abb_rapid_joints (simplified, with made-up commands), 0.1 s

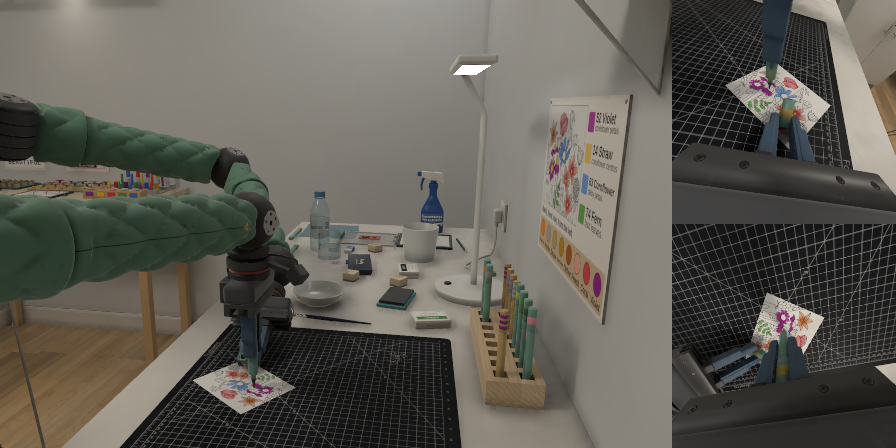R joints 84 30 -96 105 82 -83 74, 722 -9 77, 0 0 -100, 2 -100 0, 12. L joints 71 50 -96 109 119 -30 120, 690 59 19, 2 -83 -55, -100 -2 0, 15. Torso joints 609. Base. Camera 997 -750 457, -18 96 -22, 98 19 0
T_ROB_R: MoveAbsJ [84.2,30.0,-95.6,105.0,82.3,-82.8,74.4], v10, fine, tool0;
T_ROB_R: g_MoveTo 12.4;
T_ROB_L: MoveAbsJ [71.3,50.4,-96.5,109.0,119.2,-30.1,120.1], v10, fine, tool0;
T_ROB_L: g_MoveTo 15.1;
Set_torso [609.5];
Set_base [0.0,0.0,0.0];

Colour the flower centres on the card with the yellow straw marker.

T_ROB_R: MoveAbsJ [84.1,29.9,-95.6,104.9,82.3,-82.8,74.5], v10, fine, tool0;
T_ROB_R: g_MoveTo 0.3;
T_ROB_L: MoveAbsJ [71.5,50.3,-96.8,109.0,118.8,-30.1,120.4], v20, fine, tool0;
T_ROB_L: g_MoveTo 0.0;
